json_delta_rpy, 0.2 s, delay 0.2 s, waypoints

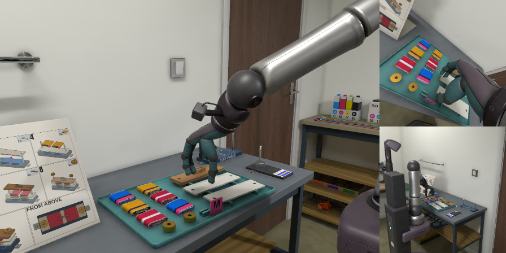R 412 301 97, 0 0 -100, 100 -6 0, 56, tips 15 11 124, 24 82 125, 6 82 125, -10 40 66, -21 39 60. Base. Camera -50 785 355, 70 -68 -21, -70 -72 0

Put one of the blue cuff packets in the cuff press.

{"arm": {"position": {"x": 25.3, "y": 23.3, "z": -33.8}, "rotation": {"roll": -0.4, "pitch": 0.2, "yaw": 0.5}, "thumb": {"thumb_x": 0.1, "thumb_y": -0.1, "thumb_z": -0.2}, "index": {"index_x": 0.0, "index_y": 0.7, "index_z": -0.1}, "middle": {"middle_x": 0.0, "middle_y": 0.4, "middle_z": 0.5}, "ring": {"ring_x": -0.2, "ring_y": 0.5, "ring_z": 0.0}, "little": {"little_x": 0.4, "little_y": 0.8, "little_z": -0.2}}, "base": {"forward": 0.1, "left": 0.0, "turn_left": 0.0}}
